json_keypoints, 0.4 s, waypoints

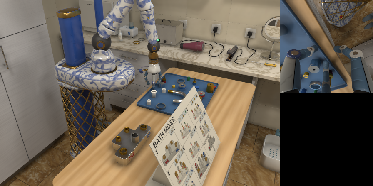R 311 163 22, 0 0 -100, -51 86 0, 49, tips 0 -34 146, 27 16 146, -28 15 146. Base. Camera 959 -1096 810, -44 74 -52, 86 50 -2
{"arm": {"points": [311.2, 163.1, 142.4, 328.4, 133.4, 22.4, 293.4, 192.5, 22.4], "thumb": [0.0, -34.2, 146.4], "index": [27.4, 15.6, 146.4], "middle": [-27.7, 14.5, 146.3]}, "base": [0.0, 0.0, 0.000]}

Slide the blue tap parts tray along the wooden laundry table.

{"arm": {"points": [289.9, 162.6, 142.3, 305.8, 133.2, 22.1, 271.4, 191.7, 22.4], "thumb": [0.0, -32.9, 146.2], "index": [28.4, 16.7, 146.4], "middle": [-25.6, 14.8, 146.3]}, "base": [0.2, 0.4, 0.000]}
